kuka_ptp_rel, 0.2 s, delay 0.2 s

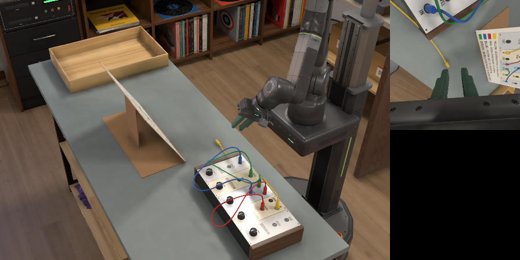R joints -35 21 121 -48 48 6, 430 53 1025, 34 -44 -83, 81 -32 49, 22. Torso joints 492. Base. Camera 1241 1156 2118, -39 -67 -63, -87 50 0

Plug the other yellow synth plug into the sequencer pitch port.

PTP_REL {A1 4.08, A2 7.12, A3 -3.36, A4 2.89, A5 1.34, A6 -13.38}
